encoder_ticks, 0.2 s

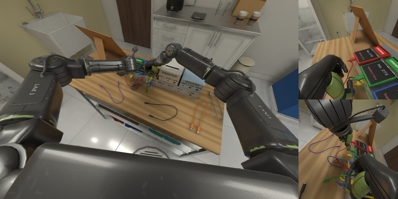R joints 76 10 -77 59 92 -57 -15, 571 66 140, -16 10 -98, 50 87 1, 0, tips 18 38 106, 19 51 108, 7 46 62, -10 44 55, -22 42 50. L joints 83 32 -103 86 39 -85 150, 624 231 115, 47 -11 -88, -25 -97 -1, 12, tips 18 -28 106, 17 -66 108, 6 -44 74, -10 -40 66, -22 -39 60. Torso joints 467. Base. Head 7 57. Camera 95 10 603, 54 7 -84, 12 -99 0
2907,2163,1168,2724,3093,1401,1883,0,18,38,106,19,51,108,7,46,62,-10,44,55,-22,42,50,2991,2416,879,3031,2491,1085,3756,12,18,-28,106,17,-66,108,6,-44,74,-10,-40,66,-22,-39,60,467,0,0,2048,2127,2694

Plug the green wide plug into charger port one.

2908,2164,1167,2727,3092,1401,1885,0,19,48,101,22,41,102,7,46,62,-10,44,55,-22,42,51,3011,2457,889,3099,2499,1052,3754,12,18,-27,107,17,-66,108,6,-44,73,-10,-40,66,-21,-39,59,467,0,0,2048,2127,2694
